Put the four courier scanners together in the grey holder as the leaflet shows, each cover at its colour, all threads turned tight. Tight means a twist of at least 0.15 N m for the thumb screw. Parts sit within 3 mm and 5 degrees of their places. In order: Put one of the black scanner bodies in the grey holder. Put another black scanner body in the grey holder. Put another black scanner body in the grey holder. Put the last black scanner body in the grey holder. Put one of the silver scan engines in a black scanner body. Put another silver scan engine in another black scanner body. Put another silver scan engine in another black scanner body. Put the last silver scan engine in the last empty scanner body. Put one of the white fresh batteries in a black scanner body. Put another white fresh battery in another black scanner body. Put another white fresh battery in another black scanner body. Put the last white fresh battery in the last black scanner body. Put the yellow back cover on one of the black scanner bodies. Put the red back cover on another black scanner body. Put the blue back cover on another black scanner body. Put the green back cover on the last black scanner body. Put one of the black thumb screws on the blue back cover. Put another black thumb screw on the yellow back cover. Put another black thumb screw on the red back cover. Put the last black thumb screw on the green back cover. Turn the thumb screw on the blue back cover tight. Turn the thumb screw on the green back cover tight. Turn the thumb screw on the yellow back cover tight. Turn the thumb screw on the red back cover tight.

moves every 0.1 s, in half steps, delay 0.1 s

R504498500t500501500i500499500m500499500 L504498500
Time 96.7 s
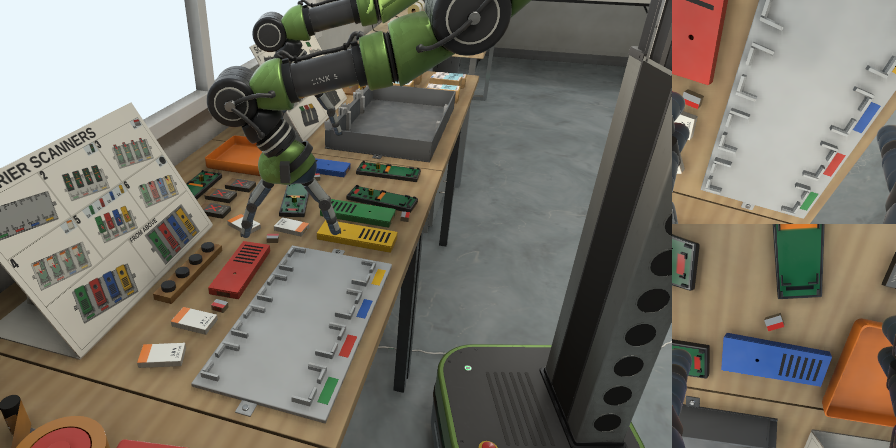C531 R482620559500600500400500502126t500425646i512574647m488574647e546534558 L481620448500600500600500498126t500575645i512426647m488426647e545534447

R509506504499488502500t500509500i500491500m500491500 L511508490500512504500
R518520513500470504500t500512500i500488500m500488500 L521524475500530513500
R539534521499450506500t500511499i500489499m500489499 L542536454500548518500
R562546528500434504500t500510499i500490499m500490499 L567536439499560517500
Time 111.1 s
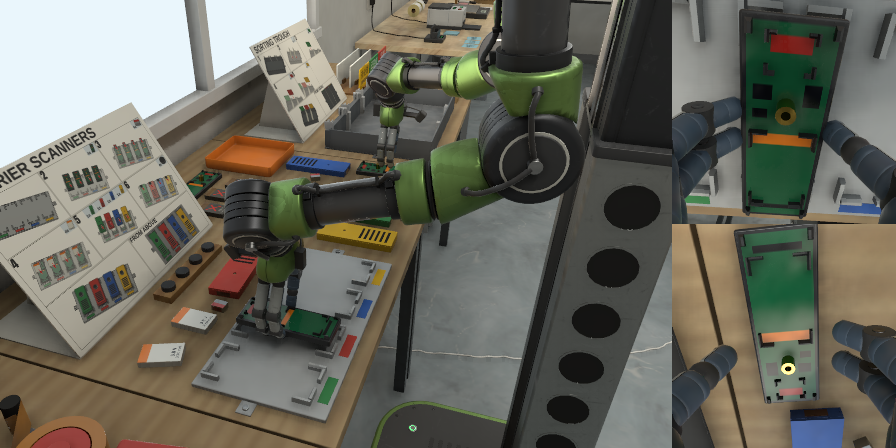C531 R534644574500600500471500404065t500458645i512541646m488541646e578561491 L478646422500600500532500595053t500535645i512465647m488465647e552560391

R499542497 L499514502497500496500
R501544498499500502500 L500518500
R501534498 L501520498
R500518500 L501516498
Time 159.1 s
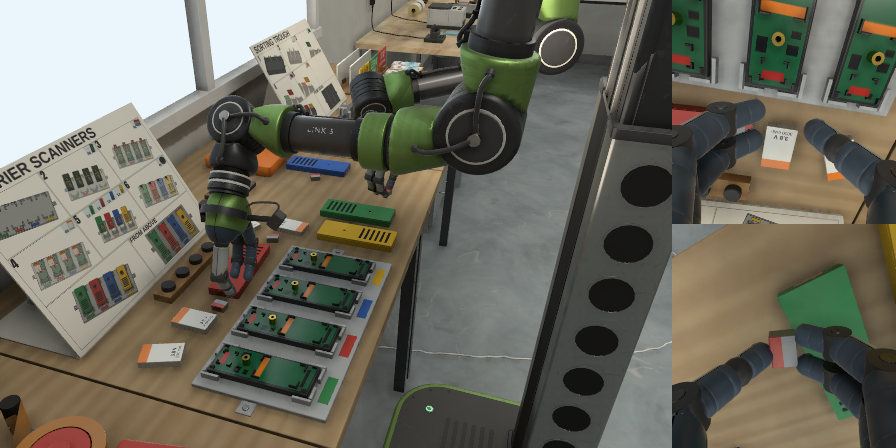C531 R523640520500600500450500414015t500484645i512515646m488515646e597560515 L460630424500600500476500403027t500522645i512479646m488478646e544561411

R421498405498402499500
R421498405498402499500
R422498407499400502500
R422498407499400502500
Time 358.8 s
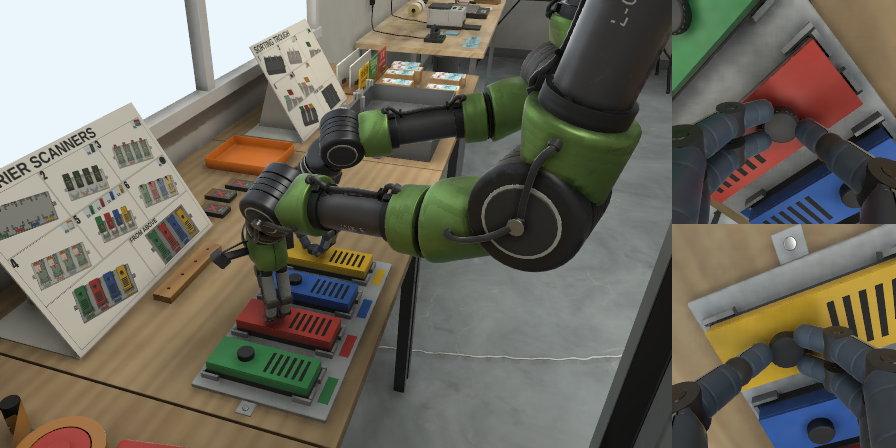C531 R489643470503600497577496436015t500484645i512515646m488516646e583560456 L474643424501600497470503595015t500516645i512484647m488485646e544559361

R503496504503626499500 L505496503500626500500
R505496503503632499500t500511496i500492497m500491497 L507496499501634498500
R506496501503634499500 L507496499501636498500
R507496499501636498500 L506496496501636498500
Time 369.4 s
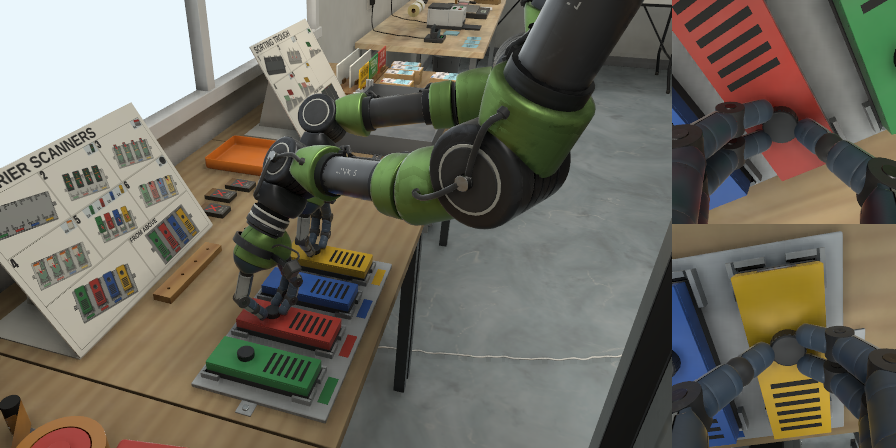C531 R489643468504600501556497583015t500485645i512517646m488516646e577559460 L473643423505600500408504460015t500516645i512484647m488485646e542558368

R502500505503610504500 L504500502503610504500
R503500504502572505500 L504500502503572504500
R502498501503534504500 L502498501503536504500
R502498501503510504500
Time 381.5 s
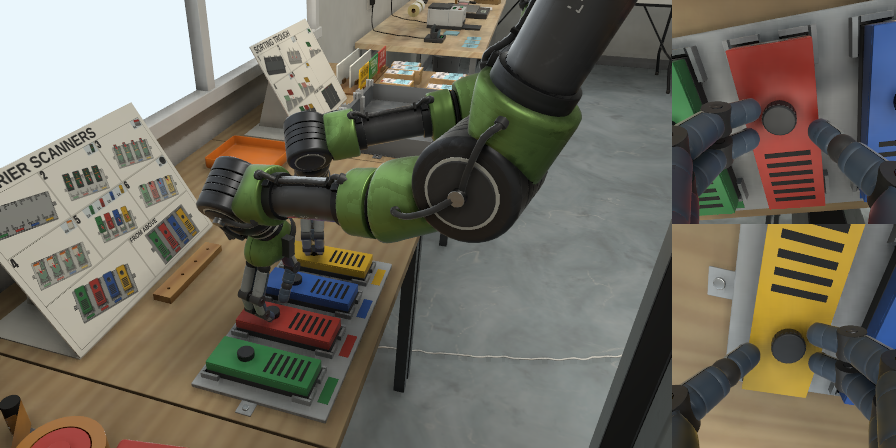C531 R489641470502600496520496402033t500475646i512524646m488524647e574559455 L475641424500600496536504593032t500526646i512476646m488476647e537557365

R496500498500372504500 L496500500501372503500
R497502496500384504500 L496502498503384504500
R500506496500416504500 L499506497503414504500
R502508496500448504500 L500508496502448505500
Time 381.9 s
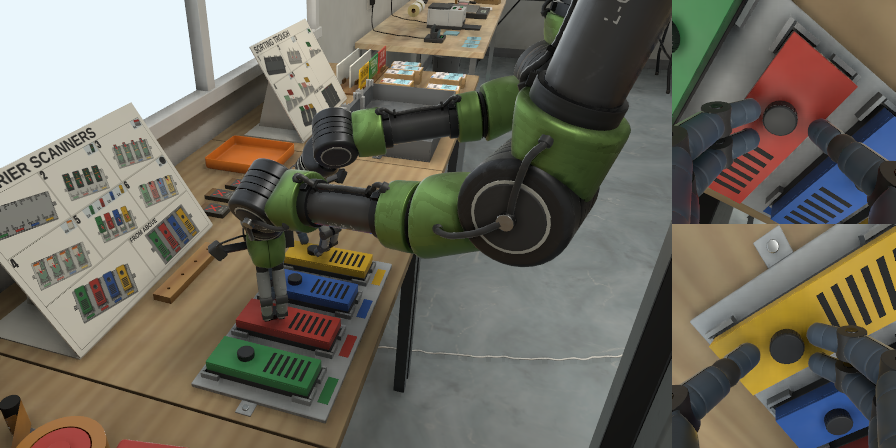C531 R489642470504600498577496436033t500475646i512524646m488524647e582560456 L474642424502600497470504595032t500526646i512476646m488476647e544559361

R502506496500476504500 L499506497500476504500
R503502499499490502500
R503500499
L503500499500500500500
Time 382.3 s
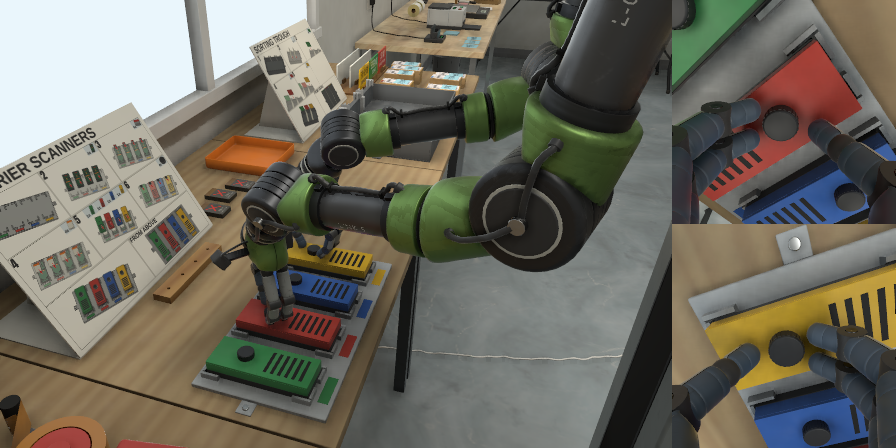C531 R489643469503600498586497449033t500475646i512524646m488524647e585561456 L474643424501600497455503589032t500526646i512476646m488476647e546560360

hold
Rt500504500i500497501m500495500 Lt500495500i500504500m500504500
Rt500505500i500496501 Lt500494500i500505500m500505500
Rt500505500i500495500m500494500 Lt500494500m500505500
Rt500505500i500494500m500494500 Lt500494500i500505500m500505500
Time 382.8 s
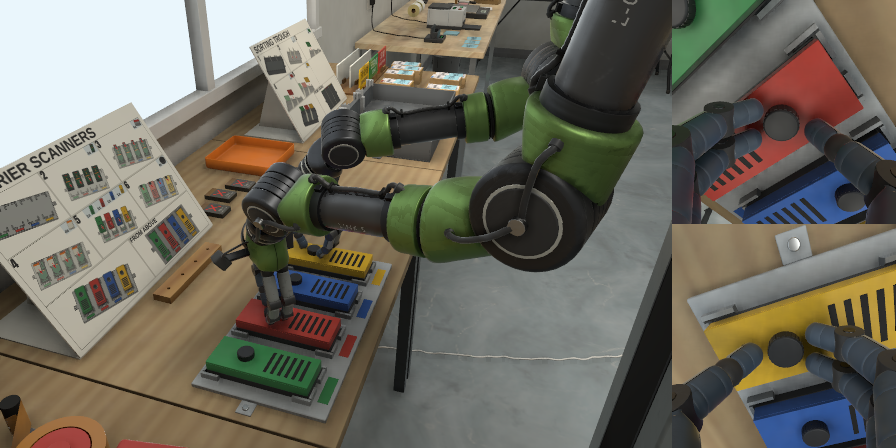C531 R489643469503600498586497449027t500478646i512522647m488521647e585561456 L474643424501600497455503589026t500522646i512479646m488479647e546560360

Rt500505500i500494500m500494500 Lt500494500i500505500m500505500
Rt500505500i500494500m500494500 Lt500494500i500505500m500505500
Rt500500499i500494500m500499500 Lt500499499i500500499m500505500
Rt500502499i500498499m500497499 Lt500496498i500502499m500502499
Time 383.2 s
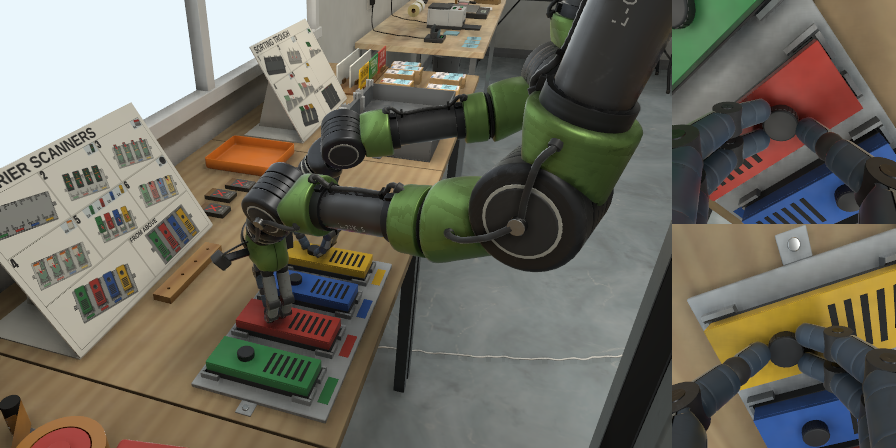C531 R489643469503600498586497449017t500482646i512516647m488516647e585561456 L474643424501600497455503589017t500517646i512482647m488483647e546560360

Rt500506498i500496498m500494498 Lt500492497i500506498m500505498
Rt500511497i500494497m500492497 Lt500488496i500508498m500507497
R500498500499506502500t500510497 L503498499500506500500t500491497i500506499m500505498
R499496502500540500500 L502496501500540500500i500506498m500506498
R500496504500580500500t500508497 L502494505500580500500
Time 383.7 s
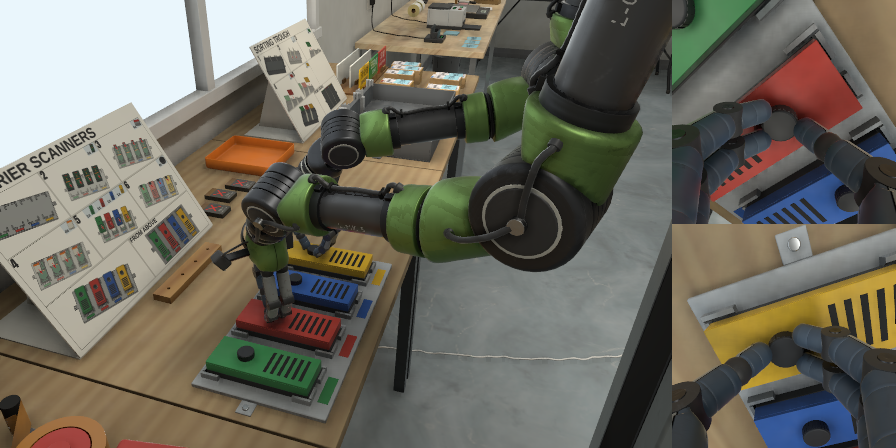C531 R489643470503600498585497447015t500483645i512515647m488516647e584561456 L474643424501600497458503591015t500516646i512483647m488484647e546560360

R500496504501612498500 L503494504500612500500
R503496504503626499500 L504496502500626500500t500491497i500507498
R504496502503634499500t500509497m500491497 L505496498501632498500t500490496i500508497m500508497
R506496501503636499500t500510496i500493497m500490496 L507496499501636498500t500489496i500509497
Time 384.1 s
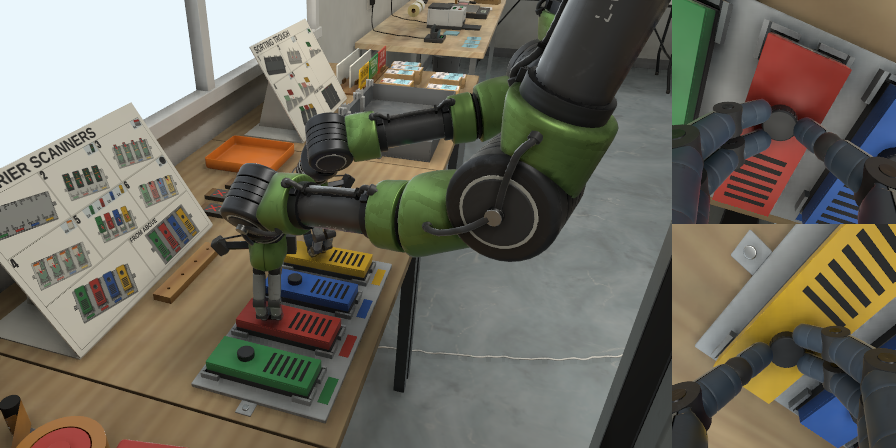C531 R489643470502600496541496409015t500483645i512515647m488516647e578560455 L474643424499600496514504599015t500515646i512483647m488484647e540558363

R507496499501636498500t500511496i500492497m500489496 L506496496501636498500
R507498499501634498500 L506496496501636498500
R508498497501634498500 L504496495499636497500
R508498497499636497500 L504496495499636497500
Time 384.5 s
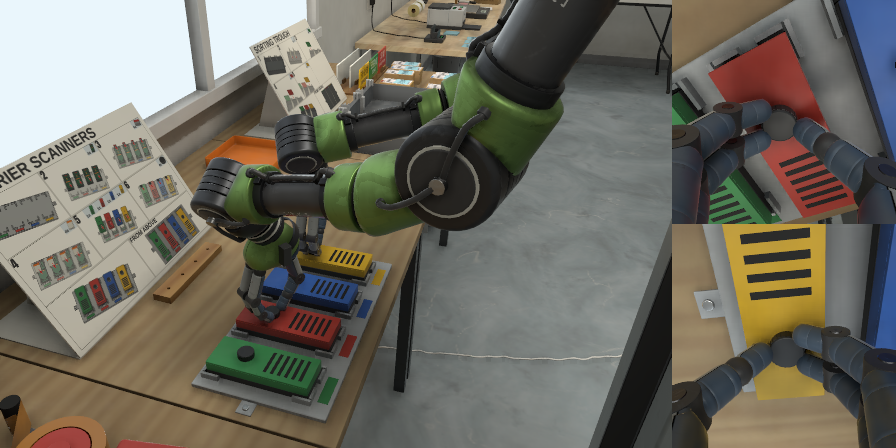C531 R490643470498600497459496409015t500484645i512515646m488516647e565556455 L475643424496600499584504554014t500515645i512483647m488484647e529554370

R506498496499636497500 L502496496496636498500
R506498496497636496500 L502498496496636498500
R504498495497636496500 L502496496498636499500
R504498495496636498500 L502496496498636499500
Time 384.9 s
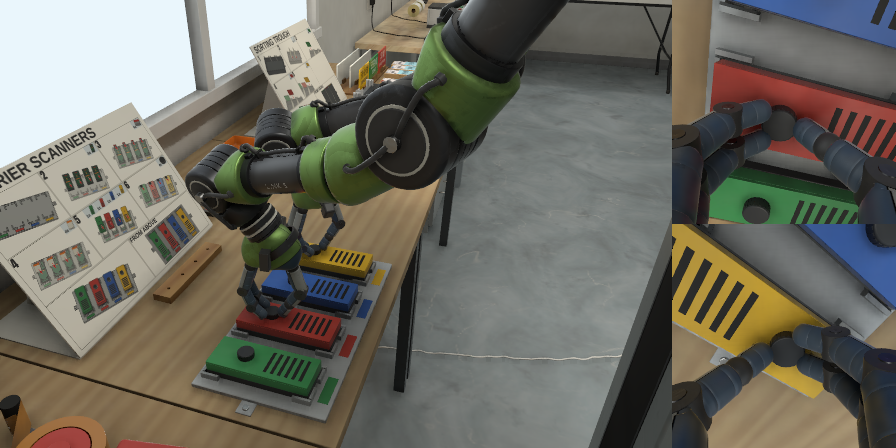C531 R490643469497600500402497481014t500484645i512515646m488516647e553552459 L475643423497600502593503462014t500515645i512483647m488484647e521548381

R504498495498636499500 L500496496497636501500
R504498495498636499500 L500498496496636503500
R503498495498636499500 L500498496496636503500
R503498495497636501500 L499496497499636502500
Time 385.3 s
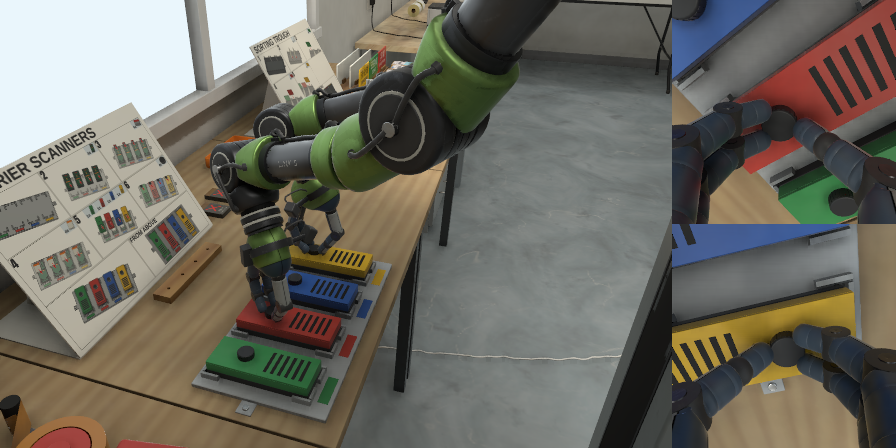C531 R490643469498600502415497553014t500484645i512515646m488516647e555552462 L474643423500600503543503410014t500515645i512483647m488484647e524548383

R503498495497636501500 L499496497499636502500
R501498494497636501500 L498496499499636502500
R500498496497638501500 L498498499498636504500
R499498497499638502500 L497498501500636504500
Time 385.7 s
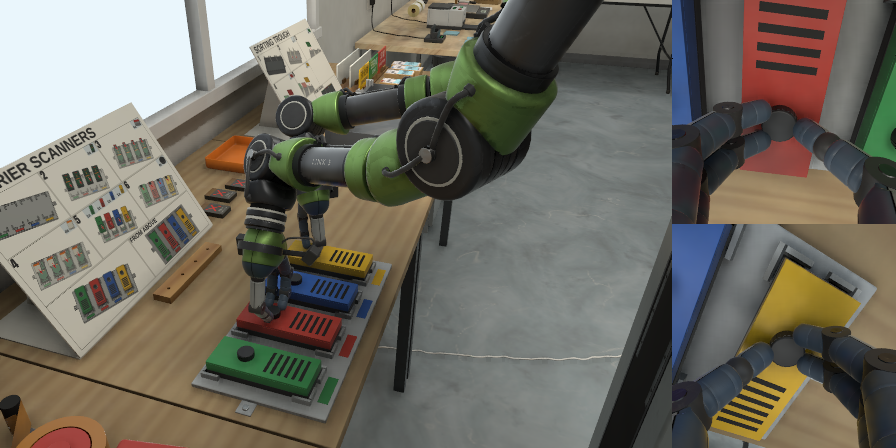C531 R489643468501600504494497600014t500484645i512515646m488516647e568557462 L474643423503600502451504413014t500515646i512483646m488484647e536555376

R497498496499638502500 L496498503501636503500
R497498496498634504500 L496498503501636503500
R500500500500626504500 L499500502503628504500
R504502502500612504500 L504500502503612504500
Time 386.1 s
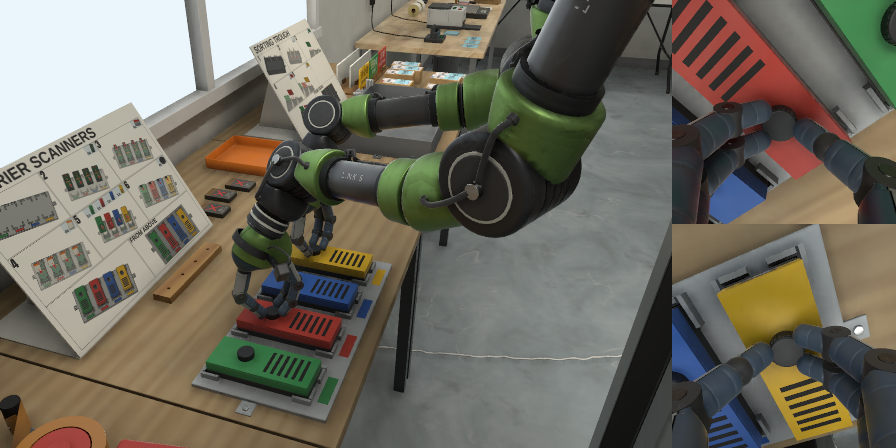C531 R489643469504600502564496577014t500484645i512515646m488516647e577559460 L473643423505600500405504469014t500515645i512483647m488484647e542558368

R502500501500574504500 L504500500503574504500
R503500499
L503500499
hold
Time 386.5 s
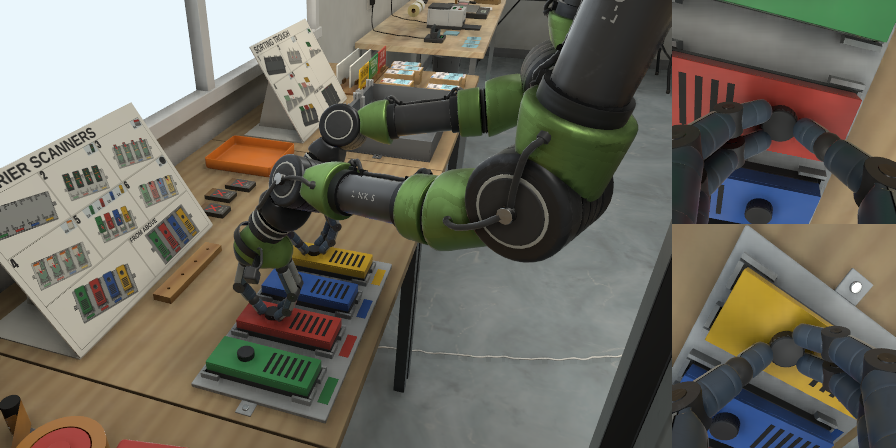C531 R489643469503600500593497535014t500484645i512515646m488516647e584560457 L473643424503600498402503521014t500515646i512483646m488484647e547560362

Rt500508497i500493498m500491497
Rt500505499i500496499m500494498 Lt500492497i500507498m500507498
R504500497500502500500t500502499i500499499m500498499 Lt500497499i500502499m500502499
Rt500499500i500501500m500501500 L503500499500502500500t500501500i500499500m500499500
Rt500498500i500502500m500502500 Lt500502500i500498500m500498500
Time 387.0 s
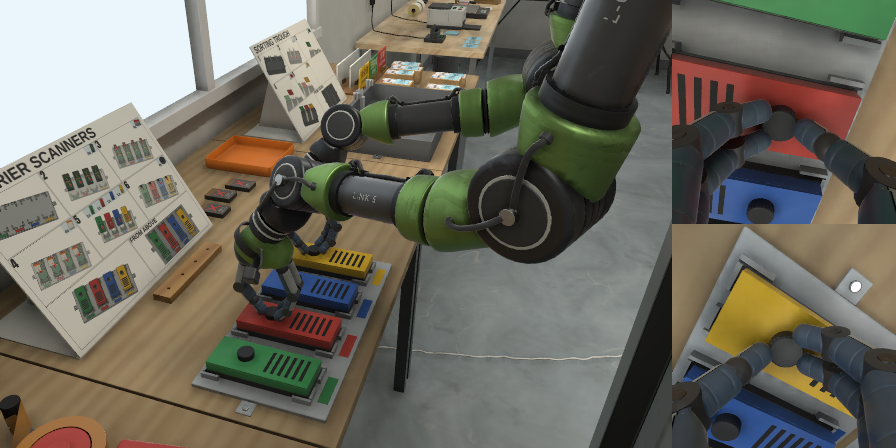C531 R489643469502600500594498535016t500483646i512515647m488516647e585560457 L473643424503600499402503521015t500516646i512483647m488484647e547560362

Rt500497500i500503500m500503500 L503500499500500500500t500503500i500497500m500497500
R501498498t500496500i500504500m500504500 L503498499t500504500i500496500m500495500
R501494498500494500500t500492500i500508500m500507500 L501494498500494500500t500510500i500493500m500493500
R499492497500466500500t500491500 L498492499500468500500t500510500i500496500
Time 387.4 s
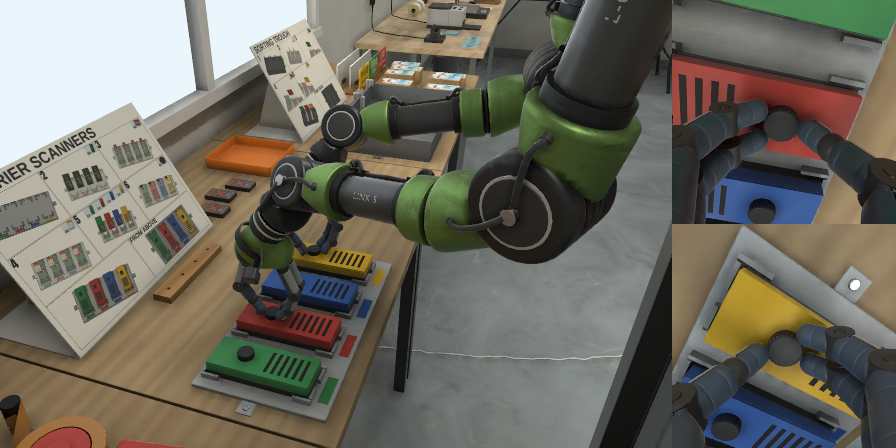C531 R489643469502600500594498534021t500480645i512518647m488519647e585561457 L474643424503600499402503521021t500518646i512480647m488481647e547560362

R497490496500434500500t500495500 L495490497502434501500t500506500
R500492496500400500500t500499500 L497492496500400500500t500501500
R502494496500380500500t500502500 L500494496499380502500t500499500
R504496497499370502500 L504496497499370502500
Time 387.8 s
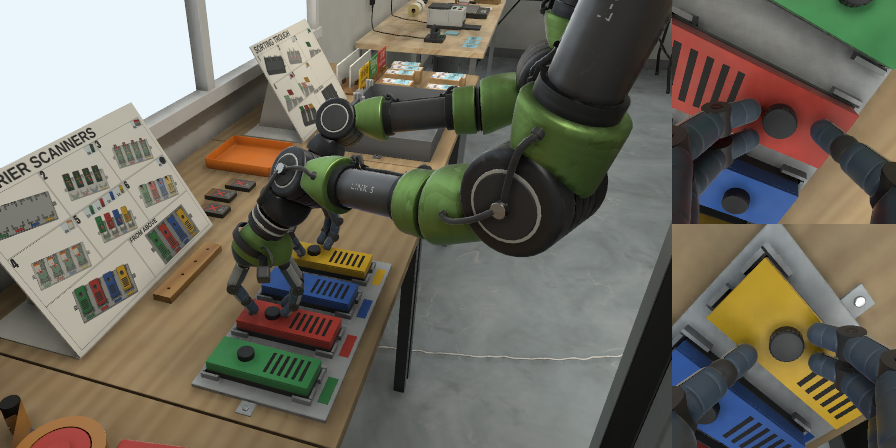C531 R489642468503600502576497565035t500473645i512524647m488524647e581560458 L473642423504600501401504487034t500527646i512476647m488476647e545559365

R505498498497366501500t500501500 L504498495499366502500t500499500
R507498499498366499500 L504498495498366499500
R507498499498366499500 L507498495498366499500
R505496498501366498500 L506498496499366497500
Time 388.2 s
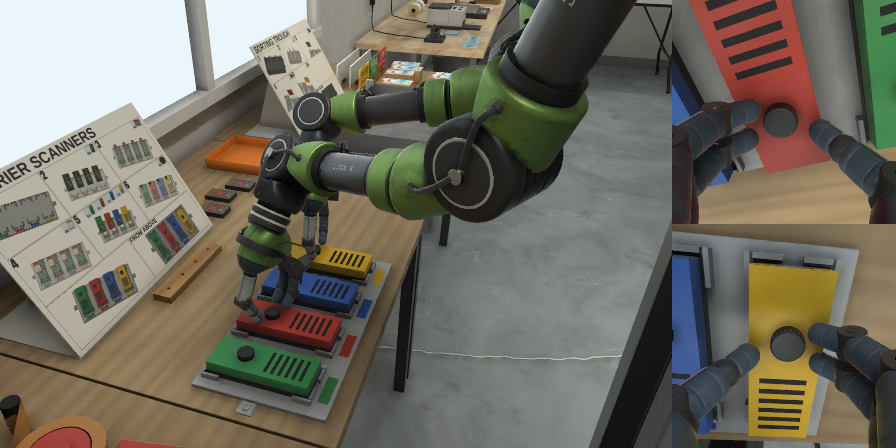C531 R489642468499600503504497600033t500474645i512525647m488525647e569557462 L473642423501600503443503418033t500526646i512476647m488475647e537555375

R504498500501366498500 L506498496499366497500
R505498503501366498500 L507498499499366497500
R505498503501366498500 L506498501499366497500
R503496504501366498500 L506498501501366498500
